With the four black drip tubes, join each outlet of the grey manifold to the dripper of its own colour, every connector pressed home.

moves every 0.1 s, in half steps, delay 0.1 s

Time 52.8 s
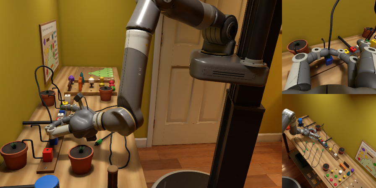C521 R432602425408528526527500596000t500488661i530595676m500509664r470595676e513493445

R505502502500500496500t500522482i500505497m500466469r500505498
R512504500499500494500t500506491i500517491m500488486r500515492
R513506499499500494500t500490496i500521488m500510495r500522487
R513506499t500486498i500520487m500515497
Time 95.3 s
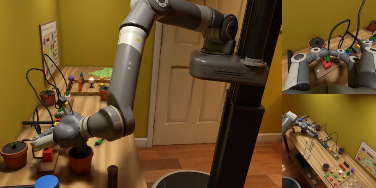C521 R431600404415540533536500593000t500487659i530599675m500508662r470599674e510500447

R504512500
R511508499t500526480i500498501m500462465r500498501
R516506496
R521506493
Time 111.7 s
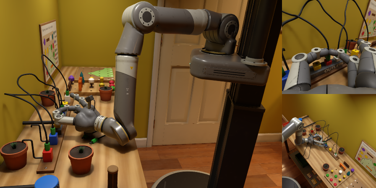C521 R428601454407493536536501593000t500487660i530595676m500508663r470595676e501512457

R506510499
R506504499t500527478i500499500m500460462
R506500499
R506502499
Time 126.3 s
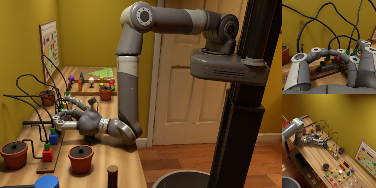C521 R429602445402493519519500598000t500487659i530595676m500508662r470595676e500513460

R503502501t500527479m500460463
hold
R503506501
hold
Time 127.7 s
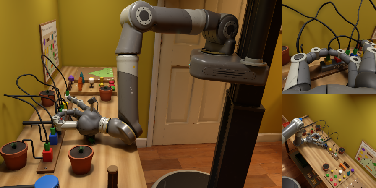C521 R429602445402494519519501598000t500485658i530610668m500509660r470609669e500512460

Rt500486500i500511492m500516501r500513490
Rt500493500m500506501
Rt500499501
Rt500501501m500499501
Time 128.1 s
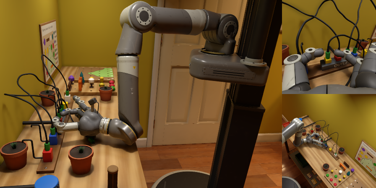C521 R430603445402494519519500598029t500473657i530624657m500525659r470623658e500512460

R500500500
R507494501m500499500
R524482498t500501500
R542462497
R556432501
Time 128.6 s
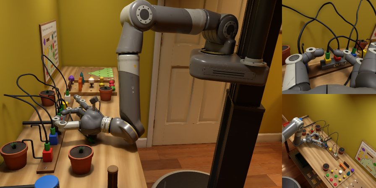C521 R432601445402494519519500598027t500474658i530623658m500524660r470625657e501510459

R559418504496500493500e516404507
R551428501483502473500e510382547
R537446497474506457500e508374580
R528464493470508450500e512384594
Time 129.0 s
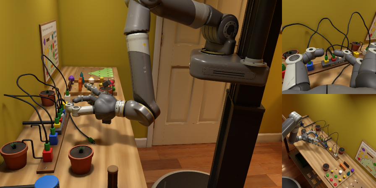C521 R443588444402501518518502598026t500474658i530623658m500524660r470625657e503489463

R525478488468508447500e517398600
R523484487469510444500e522414600
R521488488469512444500e523428595
R518494488471514445500e519448588
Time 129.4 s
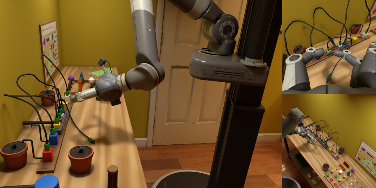C521 R450582443411541520528517594026t500474658i530623658m500524660r470625657e507467483

R518500488473516444500e513470580
R516506488473520444500e504488573
R514510488475522443500e493508566
R514514488477522442500e479528557
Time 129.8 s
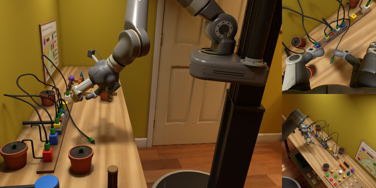C521 R456582440442580516551520584026t500474658i530623658m500524660r470625657e510460500

R514522488479522443500e467548548
R512536489484524443500e458570535
R511556491486524446500e453588522
R509578491490520457500e454594508
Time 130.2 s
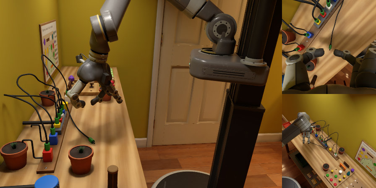C521 R460586438477597511568508573026t500474658i530623658m500524660r470625657e504469509

R504586495493512472500
R503570498497504486500
R502544499
R501520502
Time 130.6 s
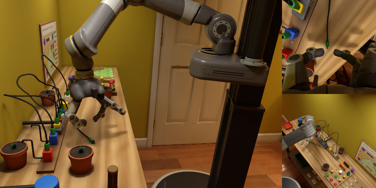C521 R462604436507600505577491563026t500474658i530623658m500524660r470625657e496487509

hold
hold
hold
R499500498
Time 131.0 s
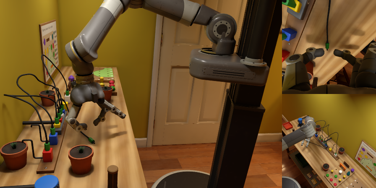C521 R462607436507600505577491563026t500474658i530623658m500524660r470625657e495488509

hold
R498506501
R496522505500498500500
R495540507500496500500
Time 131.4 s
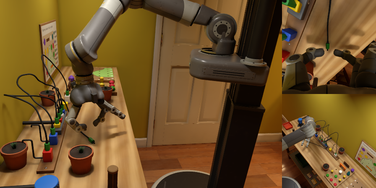C521 R462608436507600505577492564026t500474658i530623658m500524660r470625657e495489509

R495552507
R496552505500498500500
R498542501
R500528500
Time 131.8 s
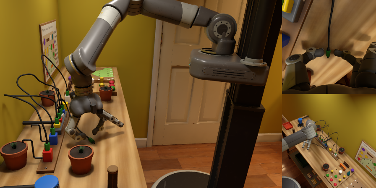C521 R461619437507600505575491565026t500474658i530623658m500524660r470625657e493495508

hold
R500502500
Re499506507
hold
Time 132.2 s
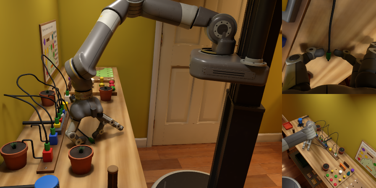C521 R461621437507600505575491565025t500475657i530623658m500524660r470625657e493498507

Rt500499501
hold
Rt500504500m500495500
hold
Rt500504500m500495500
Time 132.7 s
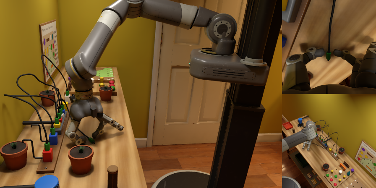C521 R461621437507600505575492565022t500476658i530623658m500522660r470625657e493498508

Rt500503500m500495500
Rt500503500m500495500
Rt500503500m500495500
Rt500503500m500495500
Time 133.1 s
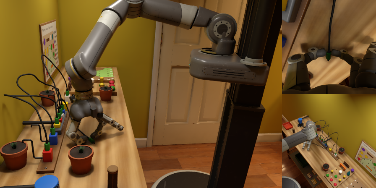C521 R461621437507600505575492565014t500479658i530623658m500517660r470625657e493498508

Rt500504500m500495500
Rt500504500m500495500
Rt500500499m500498499
Rt500501499i500499501m500496497r500498502
Ri500497502r500496503
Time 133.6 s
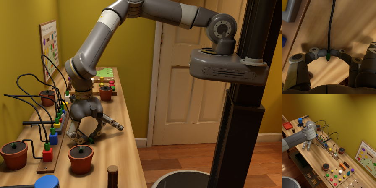C521 R461621437507600505575491565007t500482658i530623658m500512661r470625657e493498508

R500500500t500504499i500496503m500494498r500495504
R500496500i500495504m500496499r500495504
R500494500i500492506r500492506
Rt500503499i500492506m500498499r500492506
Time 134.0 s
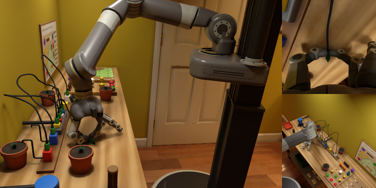C521 R461621437507600505575491565001t500484657i530619662m500509659r470619662e493498508

Rt500503499i500492506m500496499r500492506
Ri500492505r500492505
Rt500503498i500492505m500495498r500492505
R500490500t500505498m500493497r500493504
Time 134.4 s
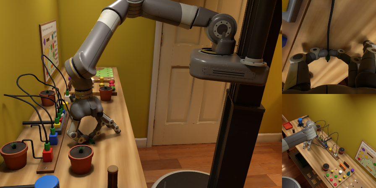C521 R461621437507600505575491565001t500485657i530608669m500508660r470609669e493498508

R500468500i500496502m500493496
R500440504502498503500t500506497i500499500m500491495r500499500
R503412514507496508500t500507497i500501499m500490495r500502499
R507396528515492515500i500503498m500489494e532408500
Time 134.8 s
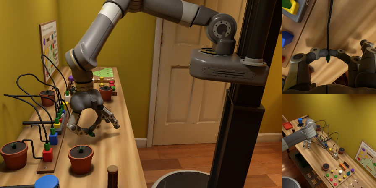C521 R461611438505600507575492566000t500485657i530604672m500508660r470604672e494492509

R511398549530486525500t500507496i500503498r500503498e544394485
R515412567541482532500t500508496i500503498m500488493r500502499e550394467
R516430574545480535500t500508495i500503498m500487492r500503498
R515442576549478534500i500503498m500486491r500503498
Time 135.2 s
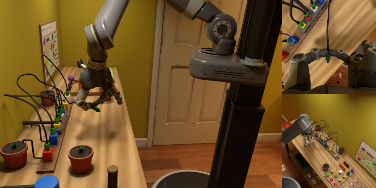C521 R463590450483594528569491572000t500486658i530607670m500508660r470608670e503470506

R514448579551480533500t500509495i500503499
R510452579552482535500t500510495m500484490r500502499e536460441
R496456583548478537500t500510494e525478451
R477466582539474540500t500511494m500482489e514488467
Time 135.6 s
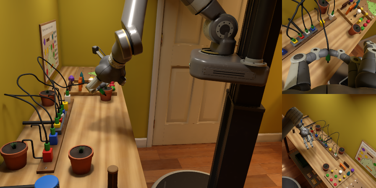C521 R465578468454571554560480577000t500486658i530611668m500508660r470610668e513456495

R455482576526470543500e498504488
R439498564513468543500t500512493m500481487r500499501e482522505
R431510552504468539500e471534521
R424516545498466538500t500513492m500479486r500498501e459548530
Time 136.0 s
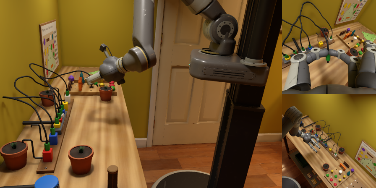C521 R456574482427545552550483585000t500486658i530611668m500508661r470611668e514456493

R417524544496464541500r500499500e449566536
R409530542497466543500t500514492i500499500m500478485e442588539
R401536540498468542500t500514491m500477484r500499501e440606540
R406546529499474535500t500515491i500498501r500498501
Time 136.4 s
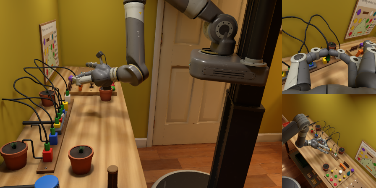C521 R437578492407521530530496595000t500486658i530610668m500508661r470609669e503470501

R429558512499486519500i500498501m500476483
R452560497
R473550492501498502500t500516489i500497502m500474481r500499501
R487536498
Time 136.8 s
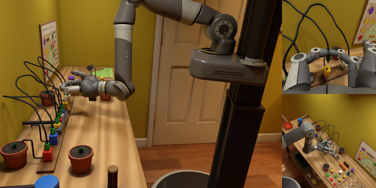C521 R420590494402505519519500598000t500487658i530607670m500508661r470607670e495489504

R497520502t500517489i500498501m500473480r500498501
R500506500i500495503r500495503
Rt500513491i500493504m500478485r500493504
Rt500513492i500492504m500479486r500492504
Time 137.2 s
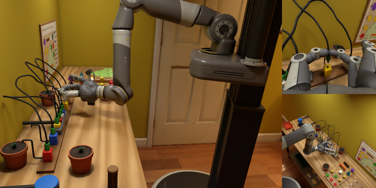C521 R419594495402505519519500598000t500487658i530605671m500508661r470605671e493494503

hold
Ri500496502r500496502
R502504499499500503500i500497501r500497501
R508516498501500511500
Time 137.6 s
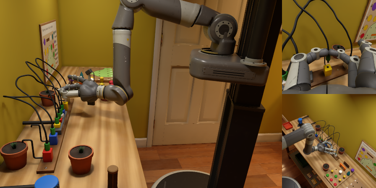C521 R419594494402505519519500598000t500487658i530597675m500508661r470597675e493494503

R511524499503500514500
R509520500502500512500t500515490m500476483
R504514500500500509500t500513492i500499501m500479486r500499501
R500512500
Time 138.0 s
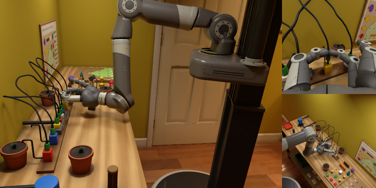C521 R420597494402497519519500598000t500487658i530595676m500508661r470595676e491504505

R496512500
R499510498
R506510499
R506508499500500500500t500515490i500501499m500476483
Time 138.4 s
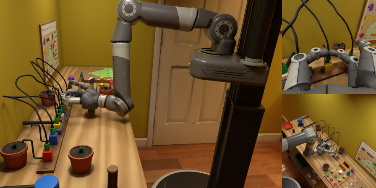C521 R420600494402494519519500598000t500487659i530594677m500508661r470594677e491507505

R506508499t500517488m500472479r500501499
Rt500520486m500469475
R506506499t500522484m500466471
Rt500524481m500463467
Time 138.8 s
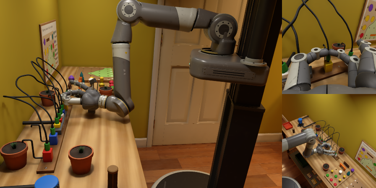C521 R421600494402494519519500598000t500487659i530595676m500508661r470595676e491508505

Rt500525481m500462466
Rt500525480m500461465
R504512500
R506520499
R506524499
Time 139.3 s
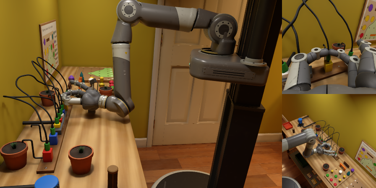C521 R421600494402494519519500598000t500487659i530595676m500508662r470595676e491509505

R506530499
R504530500
R504526500
R504520500
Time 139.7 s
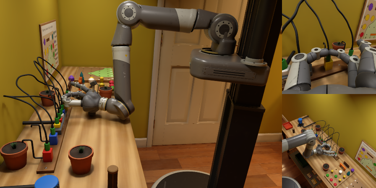C521 R421602494402493519519500598000t500488659i530595676m500508662r470595676e491511505

R504510500e501494493
R504504500
R504498500
hold
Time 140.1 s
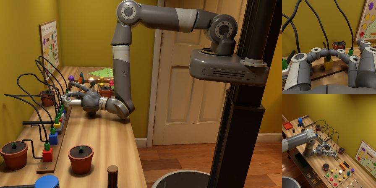C521 R421602494402494519519500598000t500488659i530595676m500508662r470595676e491510504

R504502500
hold
hold
R500500500500500500500
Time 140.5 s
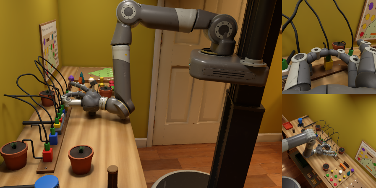C521 R421602494402494519519500598000t500488659i530595676m500508662r470595676e491510504

hold
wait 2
Rt500525480
R503500501t500517488i500507497m500471477r500506497
R504502500t500496500i500520489m500500498r500519489
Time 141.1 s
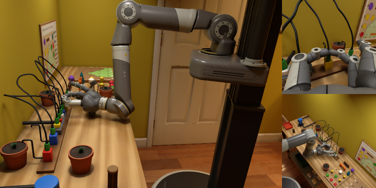C521 R421602494402494519519500598000t500488659i530595676m500508662r470595676e491510504

R504502500501500497500t500474507i500522487m500528506r500521487
Rt500470507i500520487m500534507r500521486
Rt500472506i500514489m500532507r500515489
Rt500485502m500514502
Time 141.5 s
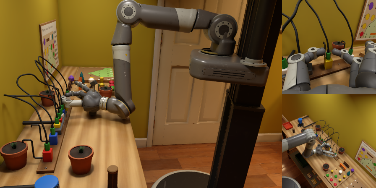C521 R422602494402495519519500598032t500471664i530616664m500527667r470616664e491510504

Rt500489500
Rt500491500
Rt500491500m500499500
R502500487t500493498
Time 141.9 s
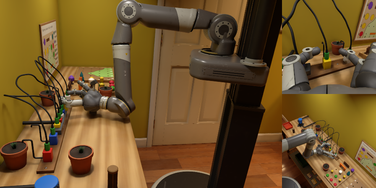C521 R422602495402495519519500598056t500461665i530624657m500541669r470625657e491509505

R517490486
R534472488t500494499
R550444499t500498501
R560420510498502501500t500502502
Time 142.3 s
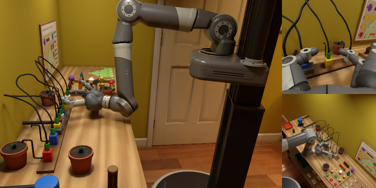C521 R425600493402495518518500598061t500456664i530625657m500540669r470625657e491507506

R556424526490514487500t500503503
R548442542482526471500
R541464548477538467500
R536482553477546467500
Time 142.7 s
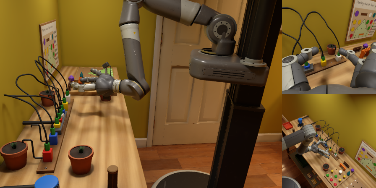C521 R437585497403504525525503597061t500456666i530625657m500540669r470625657e496486512

R535490554473548469500
R534490552467546473500
R532490553459540475500
R529490552451534477500
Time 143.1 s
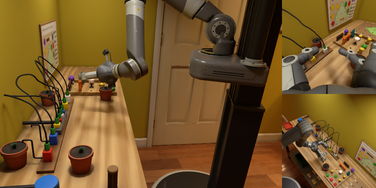C521 R447582510423536553561513578060t500457667i530625657m500540669r470625657e506469518

R526490547447526484500e582434589
R522492540447520486500e587446591
R521494537447518486500e593452583
R518494536447518486500e594460574
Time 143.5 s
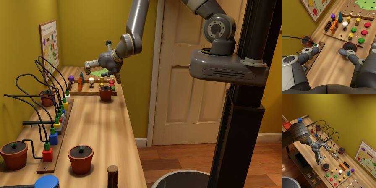C521 R453581520441565548578530555060t500457667i530625657m500540669r470625657e523454536

R519494538446518485500e594468566
R520492539445520483500e589476560
R516492537452520483500e572488551
R509494529460516486500
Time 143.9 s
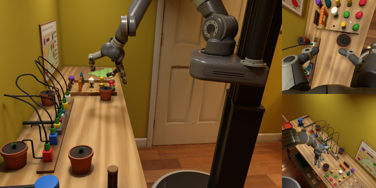C521 R458580527453584528587538531060t500457667i530625657m500540669r470625657e543447550

R506498519471512489500
R504498516480508493500
R503498510488504495500
hold
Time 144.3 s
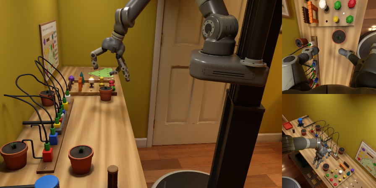C521 R461579532464593509593535511060t500457667i530625657m500540669r470625657e551448558

hold
hold
hold
Rm500501500
Rt500493505i500495504m500507504r500495504
